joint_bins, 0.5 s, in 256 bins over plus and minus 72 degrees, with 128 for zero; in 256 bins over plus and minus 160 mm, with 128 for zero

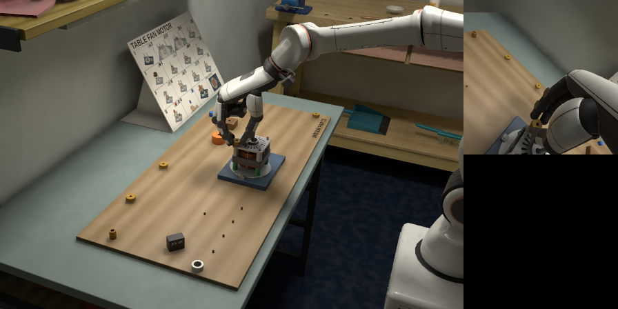R joints 7 1 107 8 45 -43, 630 -8 130, 0 0 -100, 98 22 0, 14, tips 22 49 176, 34 83 178, 9 85 178, -14 58 93, -30 56 84. Torso joints 335. Base. Camera 213 1103 766, 31 -81 -50, -92 -38 4

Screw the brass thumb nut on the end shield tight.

118 125 131 87 122 199 0 129 138 123 126 123 126 127 124 126 128 129 124 128 129 125 128 128 128 128
